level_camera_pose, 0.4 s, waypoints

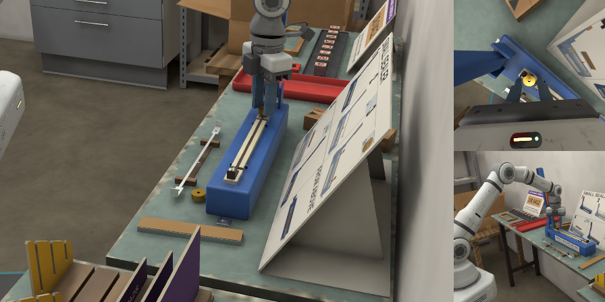R 92 504 1135, 0 100 1, 50 1 -86, 32. Base. Camera 592, 2 47 88, 100 -4 0
R523626534500600501550501414032 B500500500

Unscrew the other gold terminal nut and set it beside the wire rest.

R523627534
